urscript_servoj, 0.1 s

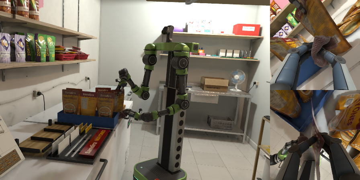R joints 6 1 139 47 -112 102, 467 -177 1081, 43 1 -90, 3 -100 0, 0, tips 0 -3 145, 12 7 148, -12 9 150. L joints -16 -16 92 78 -61 -53, 432 -61 935, 59 -77 23, -44 -55 -71, 0, tips 0 11 145, 12 -6 147, -12 -6 147. Torso joints 680. Base. Camera 1457 1576 1477, -55 -82 -17, -83 55 6
servoj([0.0971, 0.0149, 2.4199, 0.8160, -1.9510, 1.7880]) # right
rq_move(255) # right
set_thumb([0.000, -0.003, 0.145]) # right
set_index([0.012, 0.007, 0.148]) # right
set_middle([-0.012, 0.009, 0.150]) # right
servoj([-0.2750, -0.2730, 1.6076, 1.3670, -1.0702, -0.9263]) # left
rq_move(254) # left
set_thumb([0.000, 0.011, 0.145]) # left
set_index([0.012, -0.006, 0.147]) # left
set_middle([-0.012, -0.006, 0.147]) # left
set_torso([0.680])
set_base([0.000, 0.000, 0.0000])

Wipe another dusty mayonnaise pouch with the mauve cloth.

servoj([0.0985, 0.0216, 2.4215, 0.8200, -1.9583, 1.7951]) # right
set_thumb([0.000, 0.014, 0.136]) # right
set_index([0.012, -0.011, 0.140]) # right
set_middle([-0.012, -0.012, 0.140]) # right
servoj([-0.3327, -0.1291, 1.3659, 1.5110, -1.0642, -1.0918]) # left
rq_move(255) # left
set_thumb([0.000, -0.010, 0.134]) # left
set_index([0.012, 0.013, 0.137]) # left
set_middle([-0.012, 0.013, 0.138]) # left
